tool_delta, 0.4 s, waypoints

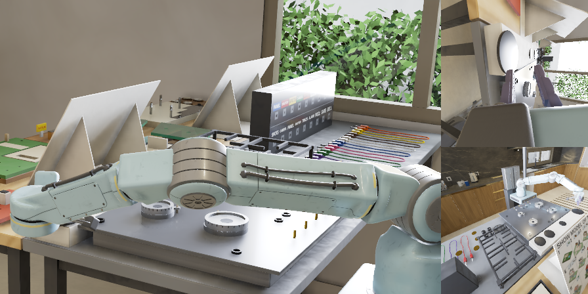R -321 495 1424, -7 33 94, -2 -94 33, 30. Base. Camera 585, 1 23 97, 100 -5 0

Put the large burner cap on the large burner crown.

R499468523500500500500 B500500500
